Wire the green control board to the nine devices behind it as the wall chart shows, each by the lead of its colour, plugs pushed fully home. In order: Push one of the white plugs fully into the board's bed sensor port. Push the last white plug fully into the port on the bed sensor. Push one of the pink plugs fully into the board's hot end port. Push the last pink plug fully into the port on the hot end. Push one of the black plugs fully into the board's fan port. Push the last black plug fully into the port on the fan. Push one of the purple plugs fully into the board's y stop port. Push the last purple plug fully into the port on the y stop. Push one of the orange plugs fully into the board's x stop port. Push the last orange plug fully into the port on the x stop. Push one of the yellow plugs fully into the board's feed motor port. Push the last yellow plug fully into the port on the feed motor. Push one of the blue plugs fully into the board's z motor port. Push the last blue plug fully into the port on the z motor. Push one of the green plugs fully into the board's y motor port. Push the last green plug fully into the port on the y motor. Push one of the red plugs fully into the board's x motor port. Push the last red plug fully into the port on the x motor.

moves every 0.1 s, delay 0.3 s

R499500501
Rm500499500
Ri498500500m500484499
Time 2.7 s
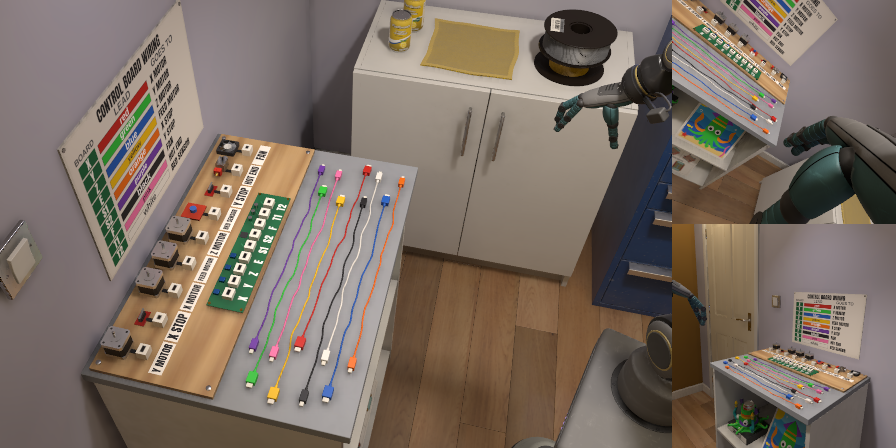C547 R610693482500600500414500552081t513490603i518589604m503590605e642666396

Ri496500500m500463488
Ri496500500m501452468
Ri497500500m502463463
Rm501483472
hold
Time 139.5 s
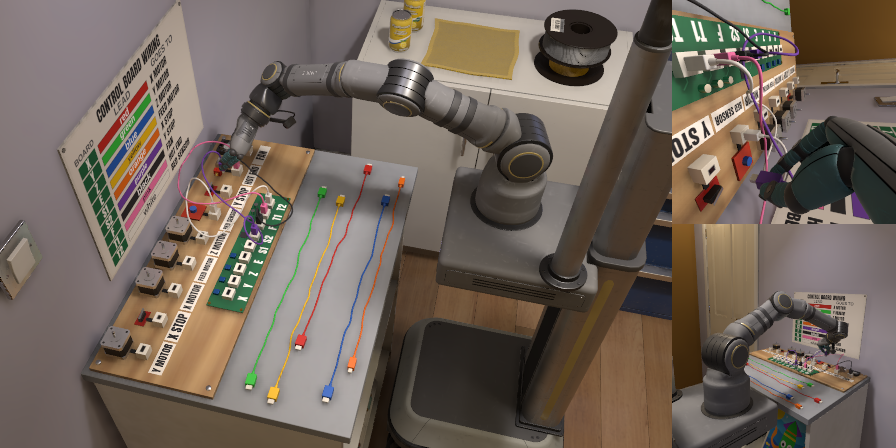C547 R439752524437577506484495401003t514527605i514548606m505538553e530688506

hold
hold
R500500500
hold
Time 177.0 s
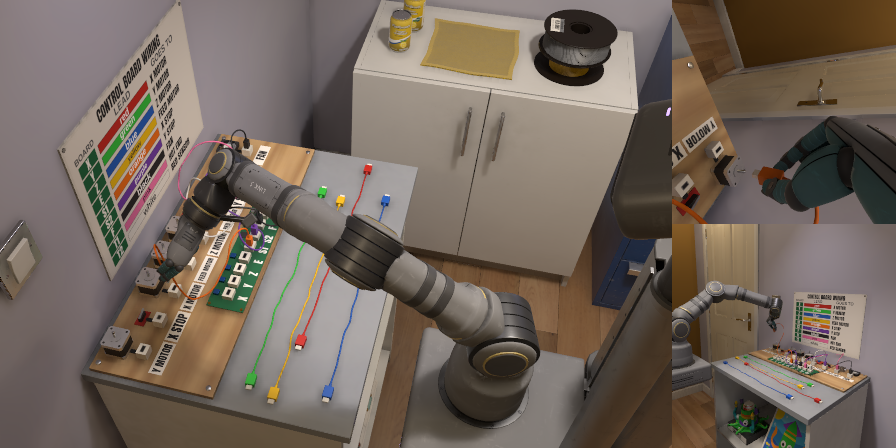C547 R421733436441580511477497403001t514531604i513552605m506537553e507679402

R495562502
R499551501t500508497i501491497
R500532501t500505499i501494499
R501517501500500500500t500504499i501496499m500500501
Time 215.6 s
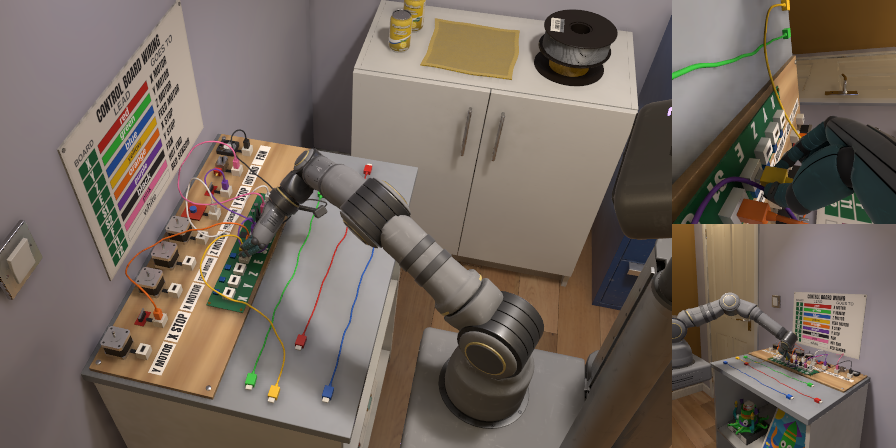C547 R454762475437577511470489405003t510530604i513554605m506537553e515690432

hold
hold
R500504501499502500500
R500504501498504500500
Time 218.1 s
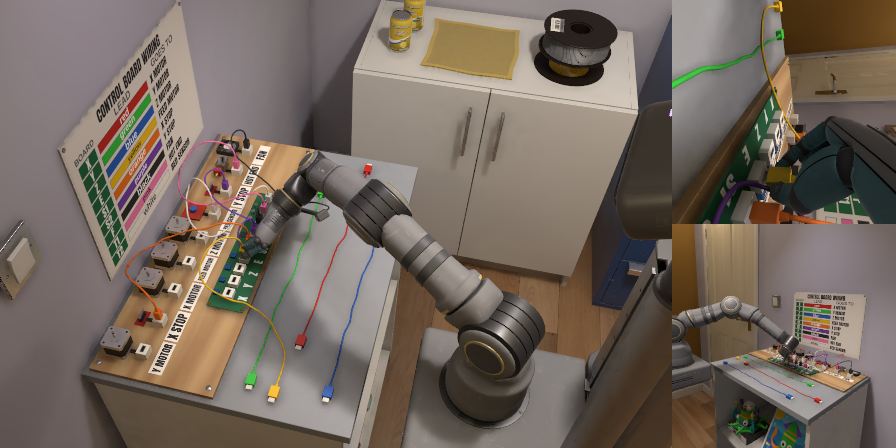C547 R454763475436576506470482406001t507533603i512556606m506537553e515693434

R499510502t509519492
R499510502
hold
hold
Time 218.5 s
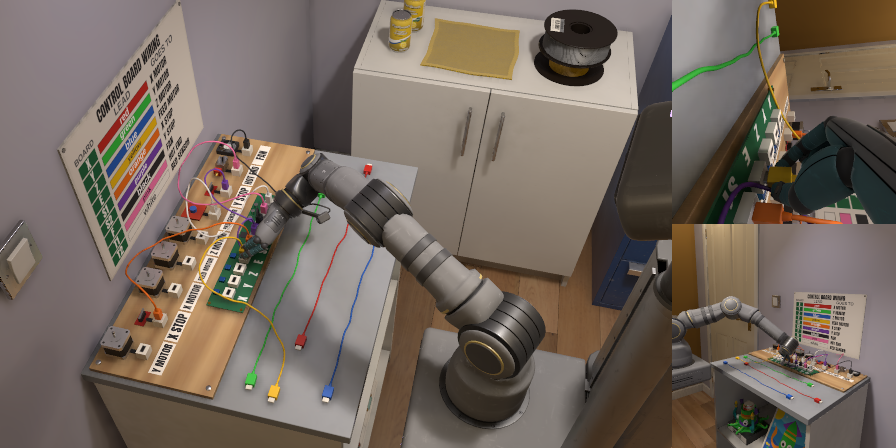C547 R455764475435576505467478408000t506533602i512556606m506537553e516694435

hold
R498505500504498498500t508517493i504476491
R498503499508495497500t508515494i504478492
R497502498512492496500t507513495i503479493
R497501497513491496500t506512495i502480493
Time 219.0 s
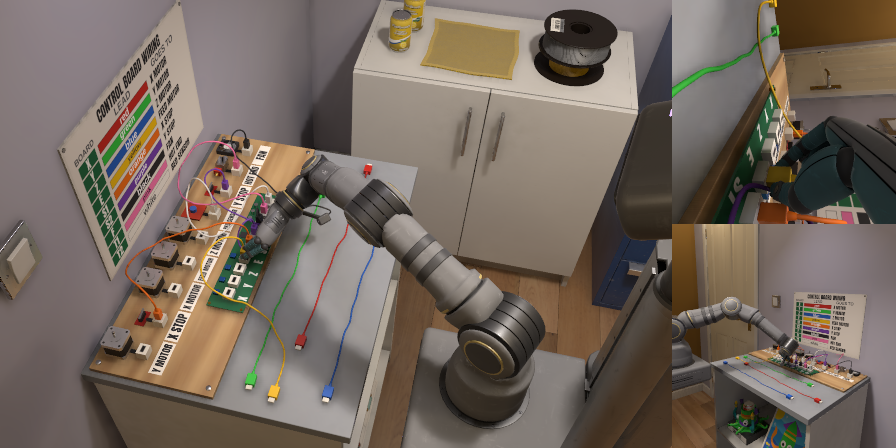C547 R455764475435576505467478408000t507533603i512556606m506537553e516694435

R497501497510493497500t505508497i501485495m500500502
Rt504500500i501494498m500500504
R498503499503498499500t503494501i500501500m500500506
Rt503494501
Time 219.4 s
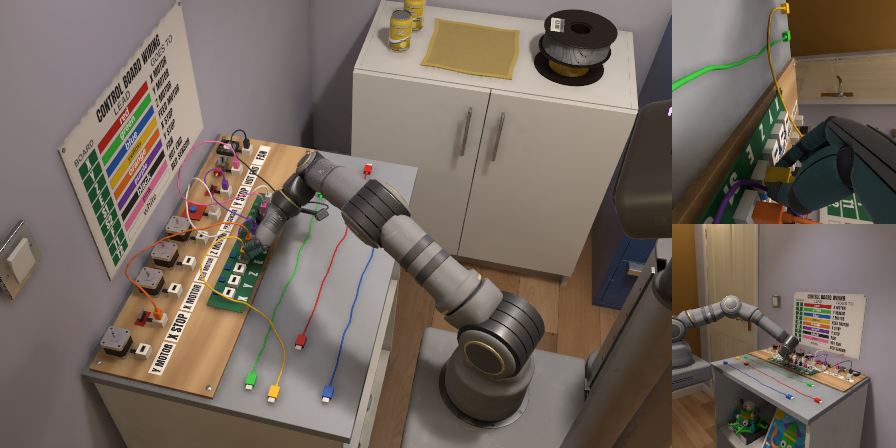C547 R454764475437577510474491404003t509530603i513554605m506537553e514692433

Rt503494501
R500500500t502495500m499500502
R505492498t501495500
R511482497m500500502
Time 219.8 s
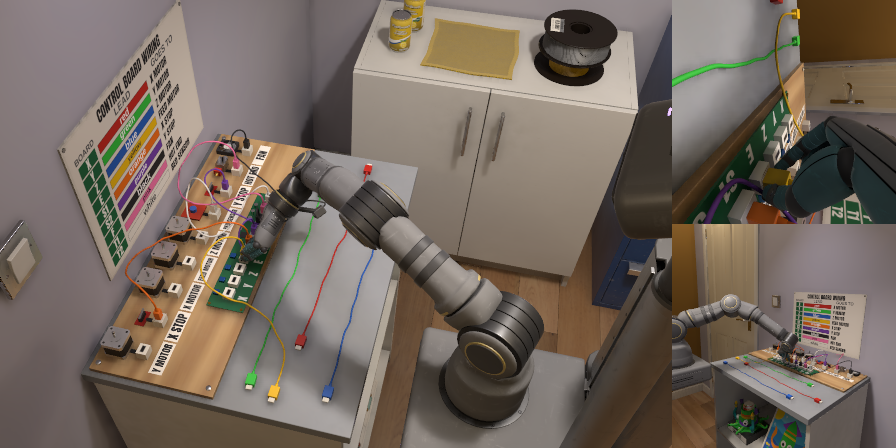C547 R454764474438577511475493403008t513526604i513555605m506537559e514692432

R515467495t499496501m500500502
R517455495t499500500
R515446495t499502500
R512442496m500500501
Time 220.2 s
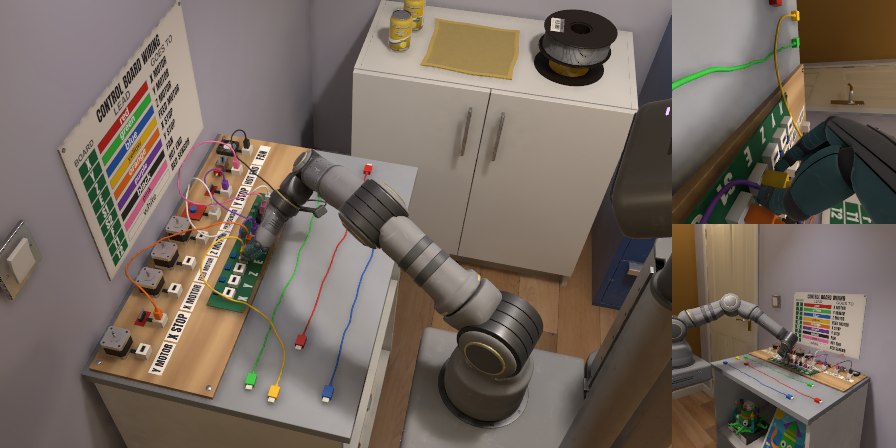C547 R456761474438577511475494403012t514522604i513555605m505537561e515687430

R510440498
R508442498
R506458499
R503476499
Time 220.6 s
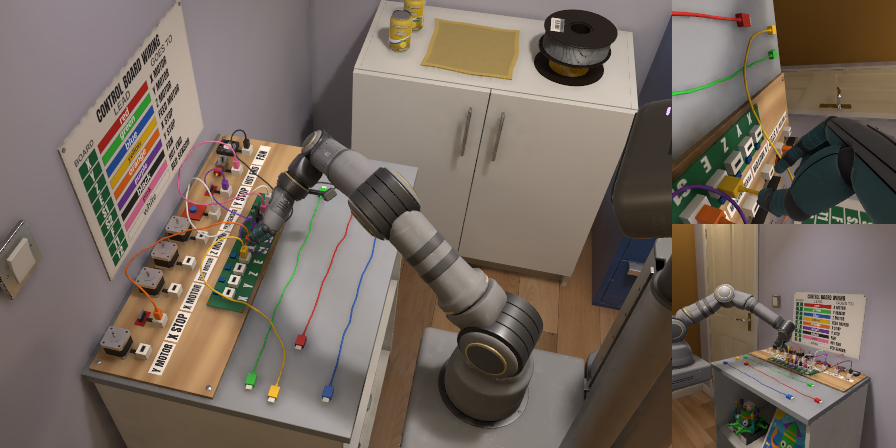C547 R461743472438577511475494403010t513523604i513555605m505537562e519677426

R501490500
hold
hold
hold
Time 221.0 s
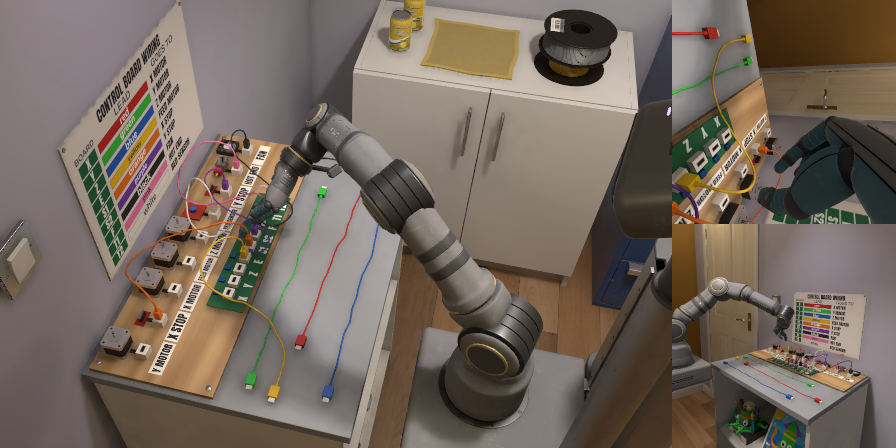C547 R462732472438577511475494403010t513523604i513555605m505537562e522673423

hold
B500495500
B500486500
B500475500
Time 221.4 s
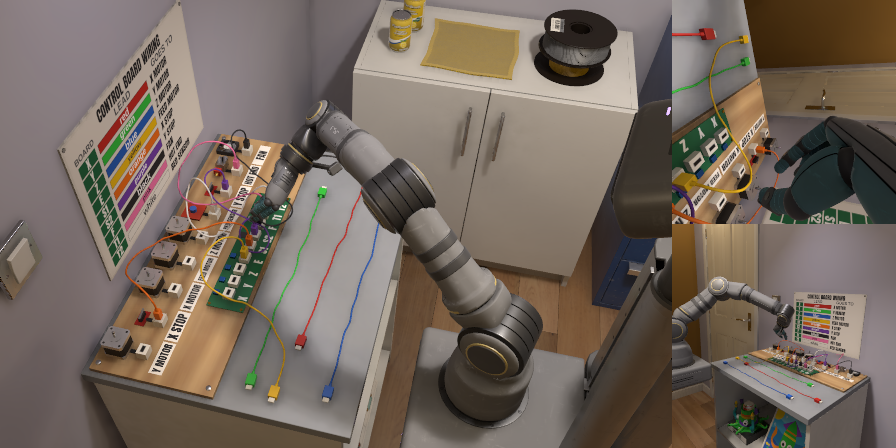C547 R462732472438577511475494403010t513523604i513555605m505537562e522673424

B499465500
B499456500
B499448499
B499441499
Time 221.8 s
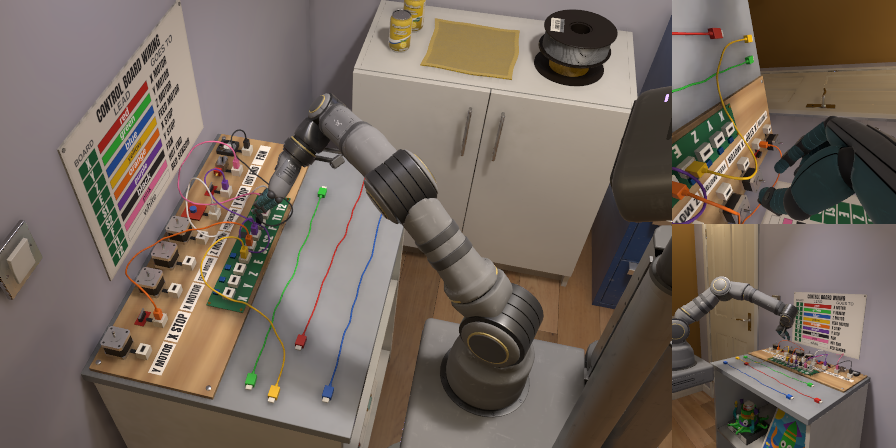C547 R464732481438577511475494403010t513523604i513555605m505537562e524673433

B499436500
B499433500
B499432499
B499431499
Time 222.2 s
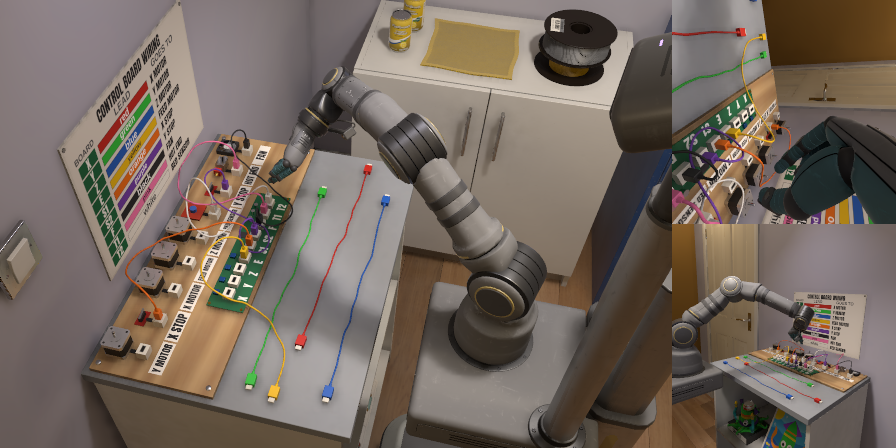C547 R471732505438577511475494403010t513523604i513555605m505537562e531673456

B499432500
B499435500
B499440499
B499447499
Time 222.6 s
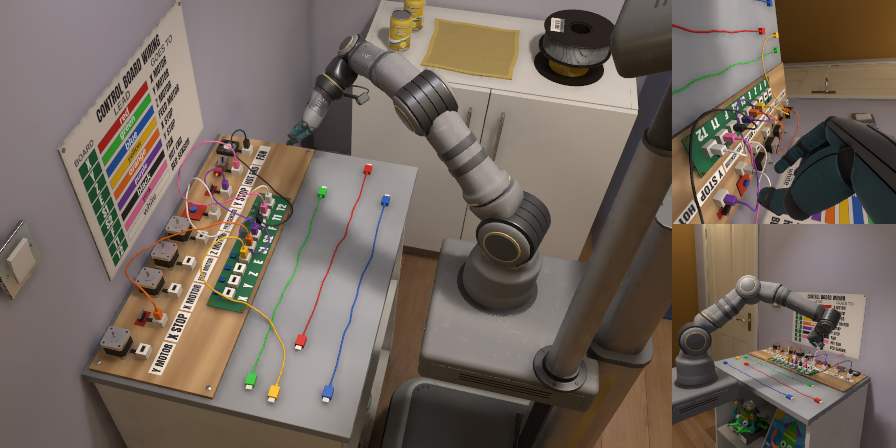C547 R479732533438577511475493403010t513523604i513555605m505537562e538673485

B499454500
B499463500
B500472500
B500482500
